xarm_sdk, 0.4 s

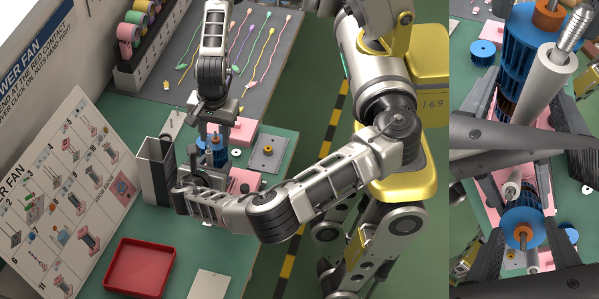R 403 7 221, 0 0 -100, 92 -38 0, 44. L 404 14 140, -34 -84 -42, -93 38 0, 54. Base. Camera 413 1163 1459, -2 -67 -74, -100 7 -4
right.set_servo_cartesian([403.0, 7.1, 221.4, 179.8, -0.3, 67.6])
right.set_gripper_position(342)
left.set_servo_cartesian([404.4, 13.6, 140.2, -179.9, -64.9, -112.4])
left.set_gripper_position(414)
base.move(0.0, 0.0, 0.0)

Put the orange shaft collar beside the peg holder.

right.set_servo_cartesian([402.6, 7.3, 221.5, 179.9, -0.3, 67.9])
right.set_gripper_position(1)
left.set_servo_cartesian([404.6, 13.6, 138.8, -180.0, -64.9, -112.4])
left.set_gripper_position(379)
